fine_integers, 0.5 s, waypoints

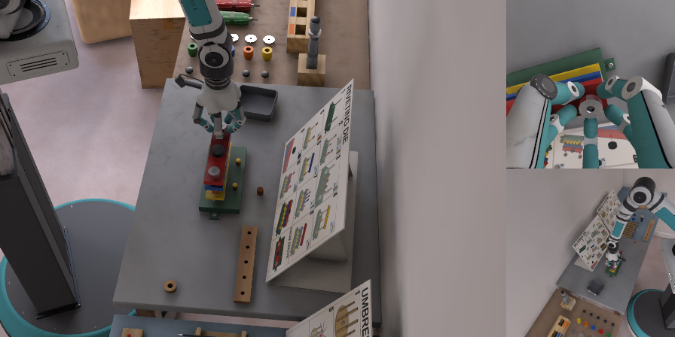R 455 -154 133, 0 0 -100, 100 -5 0, 35, tips 0 -25 146, 24 -8 146, 15 20 147, -15 21 147, -24 -8 146. Base. Camera 191 -1216 1346, 19 59 -79, 95 -31 0
45479,-15370,13312,22793,21577,8,3472,0,-2544,14629,2407,-801,14640,1497,2049,14659,-1472,2053,14672,-2425,-764,14639,0,0,0

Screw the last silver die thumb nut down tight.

45486,-15302,13259,8998,30095,25,3501,0,-2540,14633,2392,-804,14643,1495,2034,14662,-1413,2069,14654,-2447,-775,14650,-5,3,0
